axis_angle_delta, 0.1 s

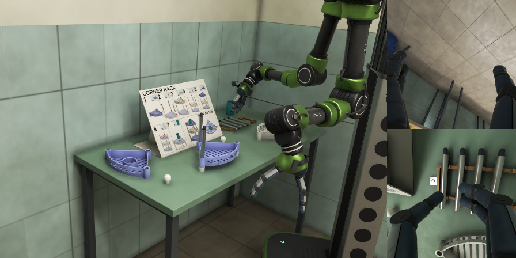R 473 -421 105, 35 8 -93, -34 -92 -20, 23, tips 0 -21 145, 12 19 147, -12 19 147. L 245 488 113, 22 24 -94, -97 -8 -25, 126, tips 0 75 145, 12 -74 147, -12 -74 147. Base. Camera 314 1475 660, 18 -92 -34, -98 -21 5

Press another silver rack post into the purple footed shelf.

right position: -1.2 -6.0 -0.7; rotation: -0.15 0.91 -0.38 15.9; gripper: 2.3; thumb: 0.0 0.1 0.0; index: 0.0 0.1 0.0; middle: 0.0 0.0 0.0
left position: 0.0 0.0 0.0
base: 0.0 0.0 0.0
